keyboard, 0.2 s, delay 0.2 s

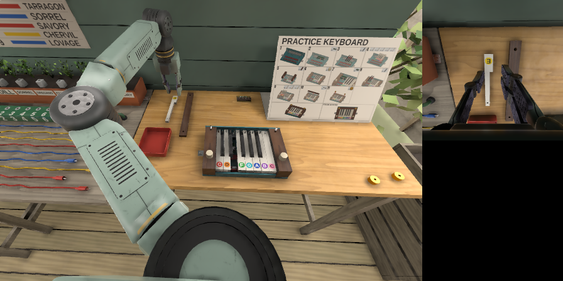R -159 421 611, 1 100 7, 100 -1 -5, 35. Base. Camera 496, 0 78 62, 100 0 0

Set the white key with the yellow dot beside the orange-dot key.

> a1 f1 w1
